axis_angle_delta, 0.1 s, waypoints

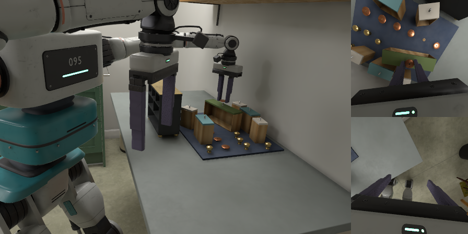R 430 -97 260, 0 0 -100, 0 -100 0, 128. L 441 650 132, 0 0 -100, -95 31 0, 31. Base. Camera 650 -578 497, -32 88 -36, 93 36 6

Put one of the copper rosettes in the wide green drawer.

right position: 0.0 0.0 0.0
left position: 0.1 0.2 -0.2; rotation: 0.48 -0.88 -0.03 0.2; gripper: 2.2
base: 0.0 0.0 0.0
